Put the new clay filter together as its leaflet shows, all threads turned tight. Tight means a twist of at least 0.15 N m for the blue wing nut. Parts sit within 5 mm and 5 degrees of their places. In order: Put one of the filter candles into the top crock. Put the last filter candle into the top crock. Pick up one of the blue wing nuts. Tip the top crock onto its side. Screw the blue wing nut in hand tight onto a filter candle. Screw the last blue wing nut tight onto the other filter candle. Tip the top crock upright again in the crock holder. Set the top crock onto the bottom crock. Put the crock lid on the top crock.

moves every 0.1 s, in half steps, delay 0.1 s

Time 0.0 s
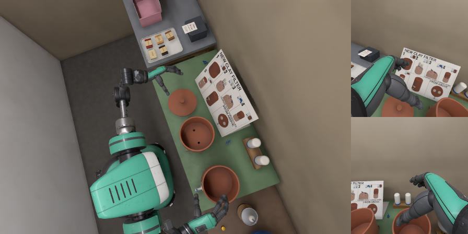C576 R515708219526564572591459503096t515488623i521606624m504606625r487607622l472604602e497750128 L477716345567564463445509417096t515512623i521394624m504394625r487393622l472396602e394764352

hold
R498494499 L498494499
R496484499e491484495 L496486499e500490500
R494472498501500498500e483470489 L496472499501500498500e498478499
R491460498e476458485 L493460499e495466496
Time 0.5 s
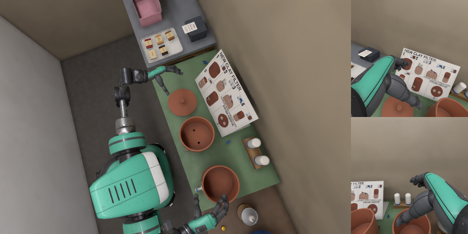C576 R515704219527564573591459503096t515488623i521606624m504606625r487607622l472604602e495747127 L477713345568564463445510417096t515512623i521394624m504394625r487393622l472396602e394762352

R494456498e475452487 L494454498e493456496
R496442499e476442491 L496442499e490444497
R498444499498500499500e478444492 L498444499500500500500e488442495
R500448500e476446491 L500448500e488446495
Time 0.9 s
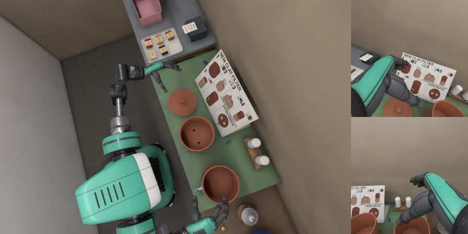C576 R514695219527563573591459503096t515488623i521606624m504606625r487607622l472604602e492739126 L476704345568563463445510417096t515512623i521394624m504394625r487393622l472396602e393754351

R500452500e473448488 L500454500e487450494
R500452500e473448488 L500454500e487450494
R500452500e475446490 L498452499e487448494
R500452500e475448490 L500452500e487448494
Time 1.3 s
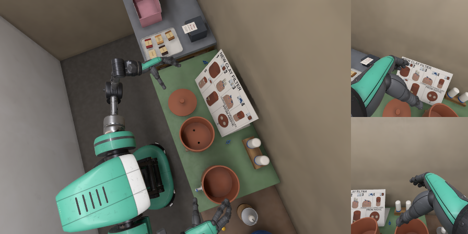C576 R514685219527564572591458503096t515488623i521606624m504606625r487607622l472604602e487728124 L476694345568563463445510417096t515512623i521394624m504394625r487393622l472396602e391743350

R500454500e476448491 L500454500e487448494
R500452500e476448491 L502454501e487448494
R502454501e478448492 L500454500e488448495
R503454500e479450493 L502452501e488448495
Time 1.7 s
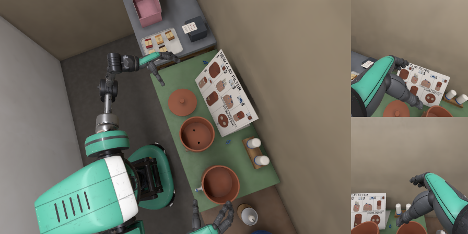C576 R514674219527564572591458503096t515488623i521606624m504606625r487607622l472604602e481715122 L476683345568563463445510417096t515512623i521394624m504394625r487393622l472396602e387730349

R502452501e483450496 L502450501e490446497
R500452500e483450496 L502452501e490448497
R500452500e484450497 L500454500e490448497
R503454500e485452496 L501456498e490450497
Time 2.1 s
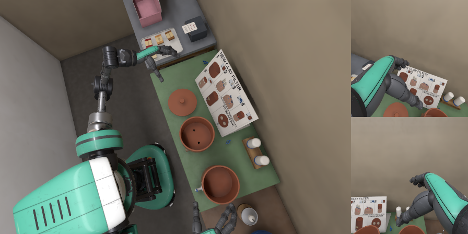C576 R514665219527564572591458503096t515488623i521606624m504606625r487607622l472604602e478705122 L476673345568563463445510417096t515512623i521394624m504394625r487393622l472396602e385719348

R503458500e485454496 L503458500e493452496
R502460501e487456497 L502460501e493454496
R502460501502500501500e488456498 L502460501e494454498
R502464501e490460500 L502464501e497458497
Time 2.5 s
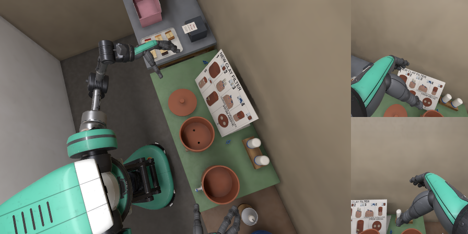C576 R514658219527564572591458503096t515488623i521606624m504606625r487607622l472604602e476698121 L477666345568563463445510417096t515512623i521394624m504394625r487393622l472396602e384712348

R503468500e488464498 L503468500499500502500e500464497
R503474500e485464493 L503474500e502472494
R503482500499500502500e488472495 L503482500e504482495
R503496500 Le505496497
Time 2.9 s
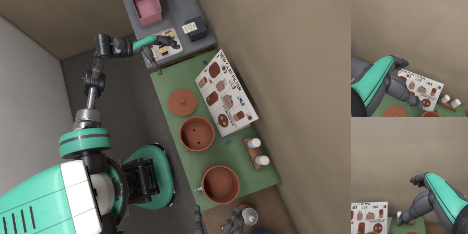C576 R515652219526563573591459503096t515488623i521606624m504606625r487607622l472604602e474690121 L477660345567564463445509417096t515512623i521394624m504394625r487393622l472396602e384704347

hold
hold
hold
hold
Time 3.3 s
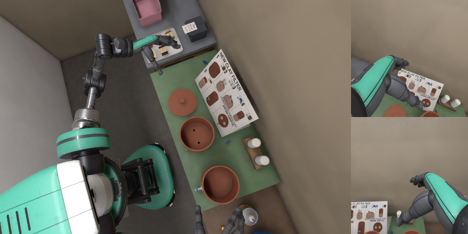C576 R515652220526564572591460503096t515488623i521606624m504606625r487607622l472604602e473689120 L478660345567564463445509417096t515512623i521394624m504394625r487393622l472396602e384704347

hold
B503502504
B510508514
B520515527
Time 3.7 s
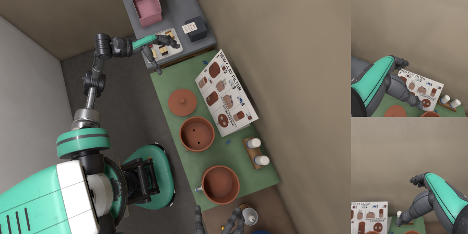C576 R516651221525564573591459504096t515488623i521606624m504606625r487607622l472604602e475689123 L476659347568564464446510416096t515512623i521394624m504394625r487393622l472396602e384704348

B528522538
B533526544
B534527546
B531524542
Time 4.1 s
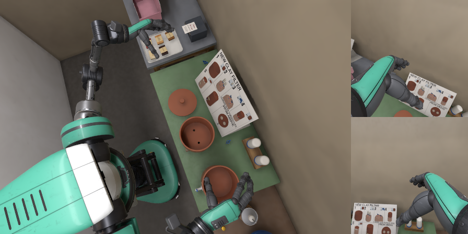C576 R525652250516564575590460515096t515488623i521606624m504606625r487607622l472604602e495689145 L471660370571564471456509411096t515512623i521394624m504394625r487393622l472396602e378704358

B524518533
B514511519
hold
L496494489
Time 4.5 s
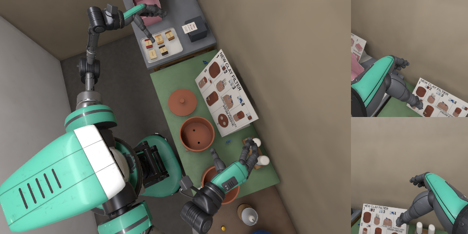C576 R528652265512564576589460520096t515488623i521606624m504606625r487607622l472604602e504689158 L467661381573564476462509408096t515512623i521394624m504394625r487393622l472396602e375704364

hold
hold
hold
hold
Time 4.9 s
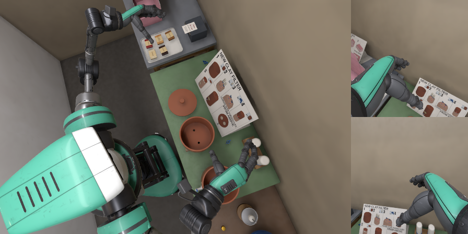C576 R527652264512564576589460520096t515488623i521606624m504606625r487607622l472604602e504689158 L466660380573564476462509408096t515512623i521394624m504394625r487393622l472396602e375704364

hold
hold
hold
R500500500r500499500 L500500500
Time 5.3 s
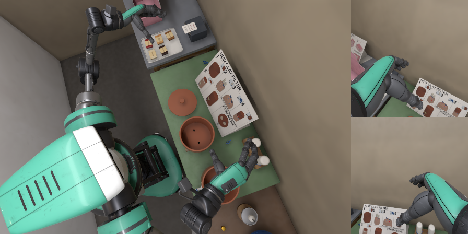C576 R527652263512564576589460520096t515488623i521606624m504606625r487607622l472604602e504689158 L466660380573564476462509408096t515512623i521394624m504394625r487393622l472396602e375704364

Ri501500500m501500500r500480501l501492504
Ri502500500m502500500r501448487l503463506
Rr502437457l507439486
Ri502500500r502458447l506446460
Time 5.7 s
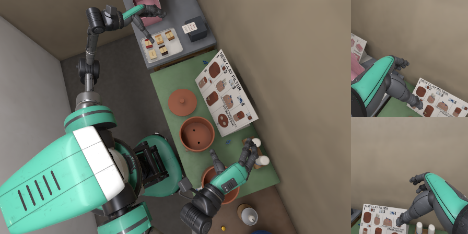C576 R527652264512564576589460520096t515488623i522605624m505606625r488568617l474580609e504689158 L466660380573564476462509408096t515512623i521394624m504394625r487393622l472396602e375704364

Rr502486460l505473455
Rr501499487l501496473
Rr500500498l500500491
R502502501t500502501i500494501m500497500r500500497l500501495
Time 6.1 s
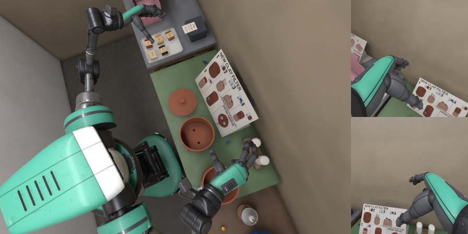C576 R527652263512564576589460520096t515488623i524605624m506606625r490540569l479539564e504689158 L466660380573564476462509408096t515512623i521394624m504394625r487393622l472396602e375704364

R513520503494500501500t500508501i500489501m500492500
R526544506489500501500t500511501i500486501m500488500
R542568512482502503500t500513501i500489500m500488500
R551584514479502503500t500511500i500496500m500489500
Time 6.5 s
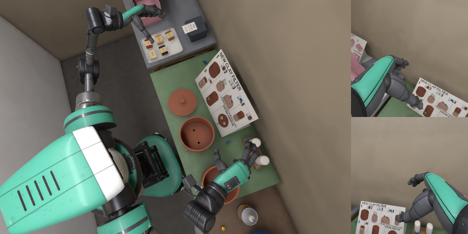C576 R531658264512568573589461522082t515497624i524592626m506597625r490540566l479539560e504690158 L466660380573564476462509408096t515512623i521394624m504394625r487393622l472396602e375704364

R556592517478502505500t500505500i500497500m500495500
R557594516478502505500t500501500i500499500m501500500
R554594516476502504500t500506500i500495500m500497500r500500499l500500499
R555594515476502504500t500502500i500499500m500498500r499500500l500499500
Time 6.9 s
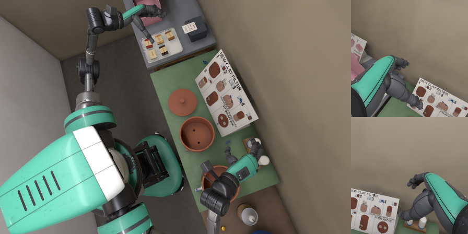C576 R542677267510579561591468527070t515504624i524588626m506590625r490540566l479539560e505694159 L466660380573564476462509408096t515512623i521394624m504394625r487393622l472396602e375704364

R556594517476502504500t500506500i500498500m500497500r500500499
R556594517476502504500t500499500i500501500m501500500r500500501
R556592517476502504500i500501500
R554592516476502504500
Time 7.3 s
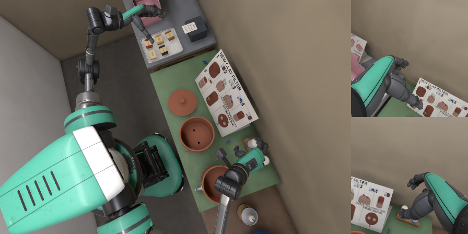C576 R553696269508588547592476531064t515508625i524586626m507587625r490540566l478539560e507698164 L466660380573564476462509408096t515512623i521394624m504394625r487393622l472396602e375704364

R556594517477502502500m499500500
R556594517477502502500t500499500
R556594517476502504500
R557592519476502504500
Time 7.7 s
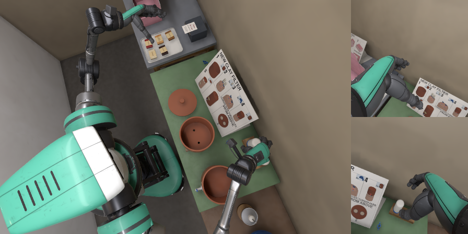C576 R564715272505595532593484533066t515507625i524587626m506588625r490540566l478539560e509701171 L466660380573564476462509408096t515512623i521394624m504394625r487393622l472396602e375704364

R556594520477502502500
R556594523477502502500
R556594523477502502500
R555592522477502502500
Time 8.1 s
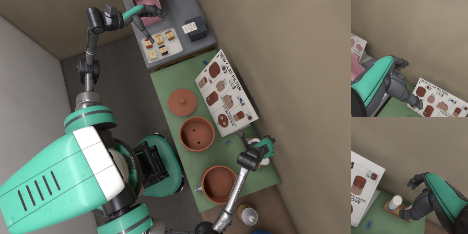C576 R575735276502599516593492535066t515506625i524587626m506588625r490540566l478539560e511704183 L466660380573564476462509408096t515512623i521394624m504394625r487393622l472396602e375704364

R547596518479502503500
R537594518483502502500
R522582511489502501500
R509562505493502499500
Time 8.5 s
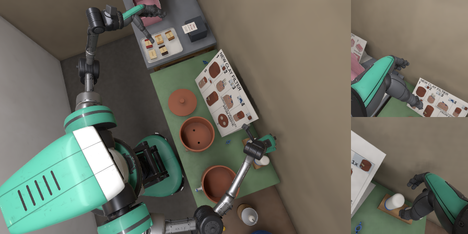C576 R584756279499600502594500535066t515506625i524587626m506588625r490540566l478539560e511707199 L466660380573564476462509408096t515512623i521394624m504394625r487393622l472396602e375704364

R500534500
hold
R500498500
hold
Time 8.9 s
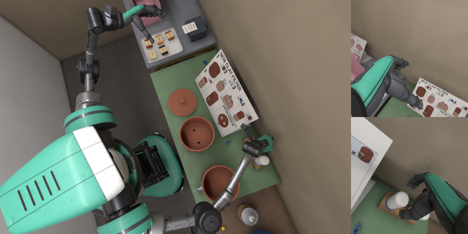C576 R584760279500600500594500534066t515506625i524587626m506588625r490540566l478539560e511709201 L466660380573564476462509408096t515512623i521394624m504394625r487393622l472396602e375704364

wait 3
R500498500
hold
R502498501
hold
R500498500
hold
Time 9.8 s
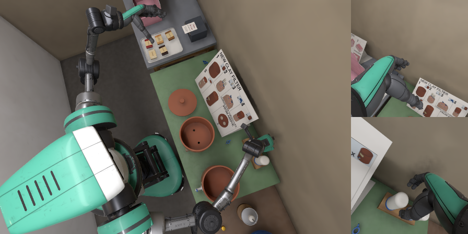C576 R584760279500600500594500534066t515506625i524587626m506588625r490540566l478539560e511708201 L466660380573564476462509408096t515512623i521394624m504394625r487393622l472396602e375704364

R500506500t500505500i500496500m500495500
R500518500
R500534500i500496500m500495500
R501544498t500504500i500496500m500495500
R501546498t500504500i500495500m500495500
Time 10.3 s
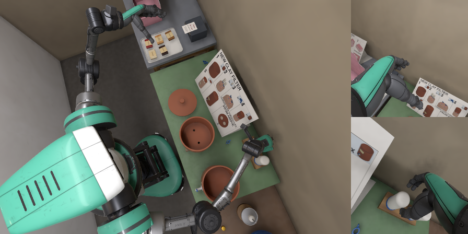C576 R584763279500600500594500534058t515511625i524583626m506583625r490540566l478539560e511710201 L466660380573564476462509408096t515512623i521394624m504394625r487393622l472396602e375704364

R501538498t500504500i500495500m500495500
R500524500t500504500i500495500m501495500
Rt500504500i500495500m501495500
Rt500504500i500494500m501500500
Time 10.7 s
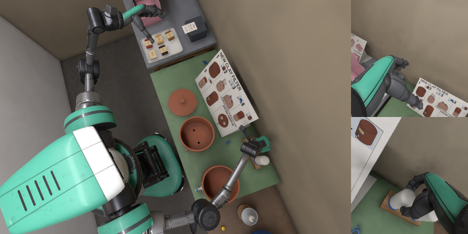C576 R585771279500600500594500534048t515515625i524578626m506577625r490540566l478539560e510712203 L466660380573564476462509408096t515512623i521394624m504394625r487393622l472396602e375704364

Rt500499500i500497500m500501500
R500500500t500510499i499495499m499495499r500500499l501501499
Rt501521496i499490498m499489497r500500497l501501497
Rt502530493i498486497m499485496
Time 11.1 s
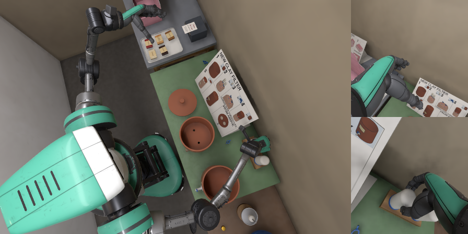C576 R585771279500600500594500534045t515516625i524575626m506576625r490540566l479539559e510712203 L466660380573564476462509408096t515512623i521394624m504394625r487393622l472396602e375704364

Rr500500497l501500497
Rt503529492i498484496m500484495r500500497l501500498
Rr500500497l500500498
R500488500t502529492r500500497l500500498
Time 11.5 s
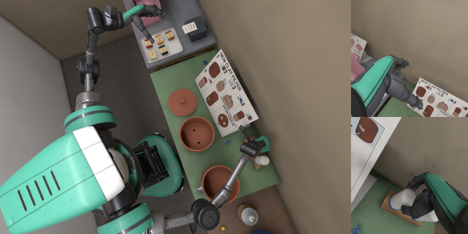C576 R585771279500600500594500534041t515518624i523574625m506575625r490540562l479539556e510712203 L466660380573564476462509408096t515512623i521394624m504394625r487393622l472396602e375704364

R500468500r500500497l500500498
R498444499t502526493i499486497m500486496l500501498
R496424499t501524495i499488498m500488497r500501497l500501498
R486416499t502527493i499486497m500486496l500501498e508480481
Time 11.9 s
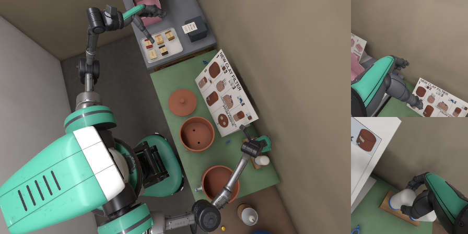C576 R584766279500600500594500534041t515518624i524574625m506575625r490540559l479540553e510710202 L466660380573564476462509408096t515512623i521394624m504394625r487393622l472396602e375704364

R469416500500498500500t502529492i498485497m499485495
R446420499500496500500r500501499l500501499
R426420501500494500500
R413424501499492502500r499502499
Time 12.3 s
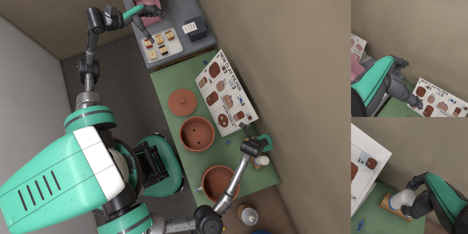C576 R577748279501600501593499536041t515518624i524574625m506575625r490541557l478541551e512706194 L466660380573564476462509408096t515512623i521394624m504394625r487393622l472396602e375704364

R408424502499492502500
R406426500499492502500
R406426500499492502500
R406428500499492502500
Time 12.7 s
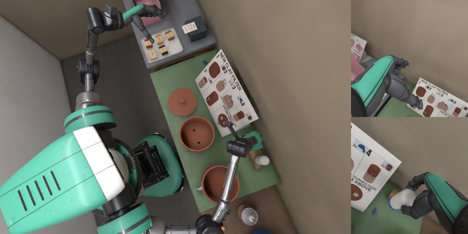C576 R559733279501600501592499540041t515518624i524574626m506575625r490543556l478542551e513702188 L466660380573564476462509408096t515512623i521394624m504394625r487393622l472396602e375704364

R404428503499492502500
R402440502499492502500
R397456503499492502500
R392478502499492502500e501502506
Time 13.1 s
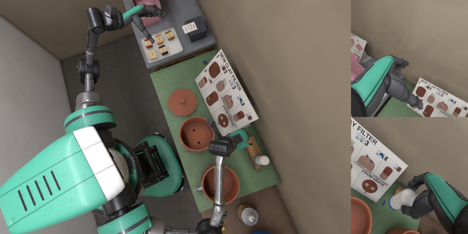C576 R543722280501600501590499544041t515518624i524574626m506575625r490543556l478542551e513699187 L466660380573564476462509408096t515512623i521394624m504394625r487393622l472396602e375704364

R387494502499490502500
R389510502499490502500
R397522503499492502500
R415540502500494503500
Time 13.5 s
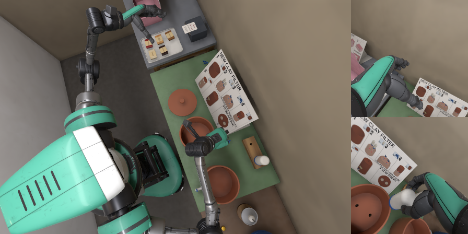C576 R521719280501600500587499550041t515518624i524574626m506575625r490543556l478542551e513699188 L466660380573564476462509408096t515512623i521394624m504394625r487393622l472396602e375704364

R441558503500494503500
R467576502
R487588500
R497594500
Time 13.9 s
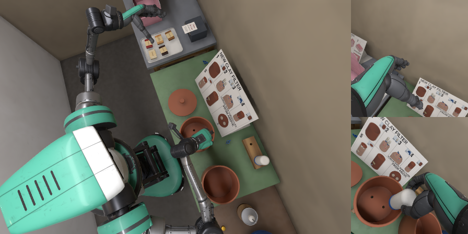C576 R508730281500600500585499553041t515518624i524574626m506575625r490543556l478542551e512704189 L466660380573564476462509408096t515512623i521394624m504394625r487393622l472396602e375704364

R500596500e484544484
R500586500
R498570499
R500542500
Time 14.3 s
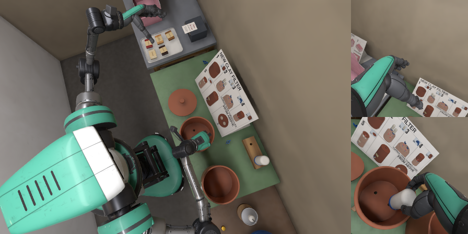C576 R508749281500600500585500553041t515518624i524574626m506575625r490543556l478542551e509712186 L466660380573564476462509408096t515512623i521394624m504394625r487393622l472396602e375704364

R500518500
hold
R500498500
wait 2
R500502500
R502506501499500502500
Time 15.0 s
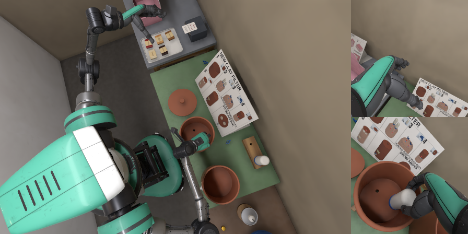C576 R508755281500600500585500553041t515518624i524574626m506575625r490543556l478542551e508714185 L466660380573564476462509408096t515512623i521394624m504394625r487393622l472396602e375704364

R503510500
R503510500t501529492i498484496m501485495
R501510498
R500510500500500503500
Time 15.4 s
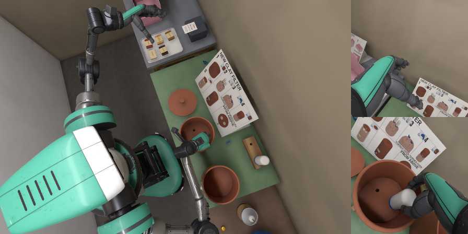C576 R508757281499600500585501553041t515518624i524574625m506575625r490543556l478542551e508715185 L466660380573564476462509408096t515512623i521394624m504394625r487393622l472396602e375704364

R500510500
R500510500
R500510500
R500510500
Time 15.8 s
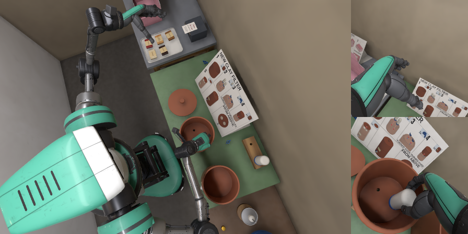C576 R508759281498600500585502553041t514518624i524573625m507575625r490543556l478542551e508716184 L466660380573564476462509408096t515512623i521394624m504394625r487393622l472396602e375704364

R500512500
R498510499
R498510499
R500510500
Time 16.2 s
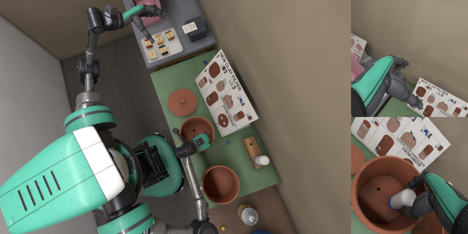C576 R508762281498600500585502553041t514518624i524573625m507575625r490543556l478542551e507716184 L466660380573564476462509408096t515512623i521394624m504394625r487393622l472396602e375704364

R500510500
R500510500
R500510500t503529492
R500510500
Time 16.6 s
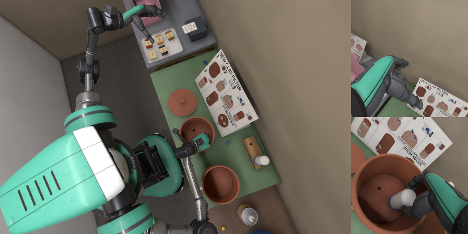C576 R508764281498600500585502553041t514518624i524573625m507575625r490543556l478542551e507717184 L466660380573564476462509408096t515512623i521394624m504394625r487393622l472396602e375704364

hold
hold
R500500500
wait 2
Rt502515497i499492498m500492498
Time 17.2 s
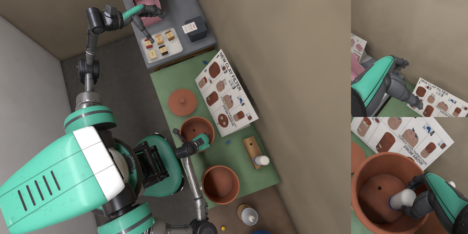C576 R508765281498600500585502553041t515518624i524573625m507575625r490543556l478542551e507718184 L466660380573564476462509408096t515512623i521394624m504394625r487393622l472396602e375704364

Rt500501500i500500501m500500501
R500502500t500499500i500501500m500501500
Rt500499500i500502500m500502500
R498502499t500499500i500502500m500502500
Rt500498500i500503500m500503500
Rt500493500i500508500m500508500r500500503l500499503
